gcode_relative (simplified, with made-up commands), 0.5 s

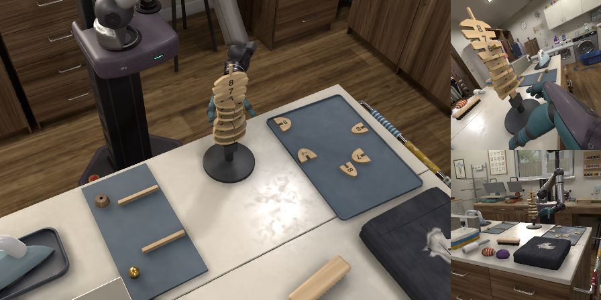R 499 169 973, 89 -10 -44, -2 -98 20, 96, tips 15 -12 123, 21 105 124, 4 106 125, -13 107 122, -28 104 103. Base. Camera 1324 -360 1950, -56 34 -75, 50 86 1

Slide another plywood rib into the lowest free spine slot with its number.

G91 G1 X-1.2 Y43.1 Z0.8 A-18.4 B24.3 C5.6 S96.0
